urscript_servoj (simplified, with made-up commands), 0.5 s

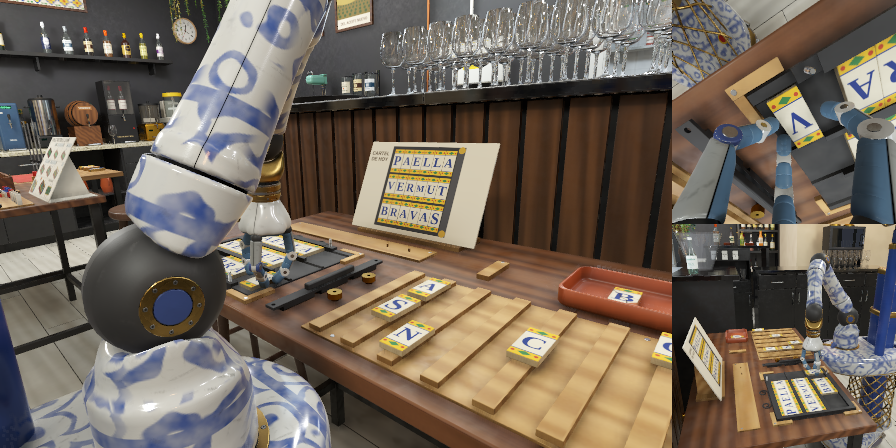R joints 11 29 62 121 -32 46 39, 349 260 9, 0 7 -100, 86 51 4, 40, tips 0 -15 146, 47 27 147, -13 7 147. Torso joints 389. Base. Camera -63 -344 291, 68 69 -25, 70 -71 -4
servoj([0.1983, 0.5074, 1.0855, 2.1034, -0.5648, 0.8113, 0.6853])
rq_move(183)
set_thumb([0.000, -0.015, 0.146])
set_index([0.047, 0.027, 0.147])
set_middle([-0.013, 0.007, 0.147])
set_torso([0.389])
set_base([0.000, 0.000, 0.0000])

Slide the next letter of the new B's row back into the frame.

servoj([0.2004, 0.5353, 1.1044, 2.0997, -0.5434, 0.7094, 0.6808])
set_thumb([0.000, -0.016, 0.147])
set_middle([-0.013, 0.008, 0.147])
set_base([0.000, 0.000, -0.0002])
